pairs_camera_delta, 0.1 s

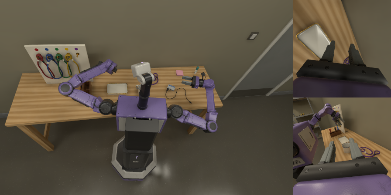R 301 -144 1340, -98 -20 8, 21 -79 58, 42. L -287 -238 1416, -5 0 100, 54 -84 3, 42. Base. Camera 1283, 11 -57 -82

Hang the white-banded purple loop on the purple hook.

R: position x=+0 y=+0 z=+0 rotation rx=+0.0 ry=+0.0 rz=+0.0 | L: position x=+86 y=-5 z=+36 rotation rx=-7.6 ry=+2.2 rz=-11.2 | base forward=+0 left=+0 turn_left=+0.0
